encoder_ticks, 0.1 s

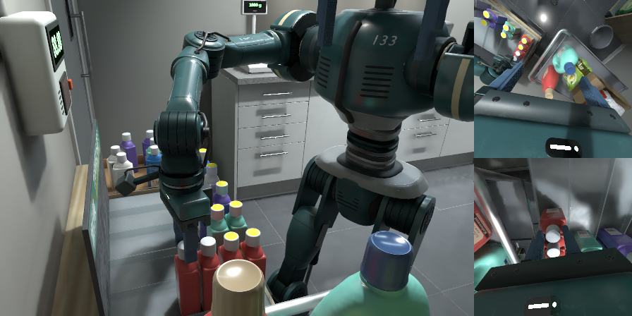R joints 92 1 -108 53 -77 77 65, 565 -6 132, 0 0 -100, -26 -97 0, 36. L joints 149 31 -125 82 -43 99 -141, 438 199 479, 0 0 -100, 0 100 0, 110. Torso joints 467. Base. Camera 834 409 529, -61 -67 -42, -74 67 1
3098,2064,819,2651,1171,2924,2784,36,3742,2401,623,2985,1556,3176,448,110,467,0,0,2048

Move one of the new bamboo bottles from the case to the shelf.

3130,2083,830,2684,1181,2946,2790,47,3743,2401,624,2986,1556,3176,449,110,467,0,0,2048
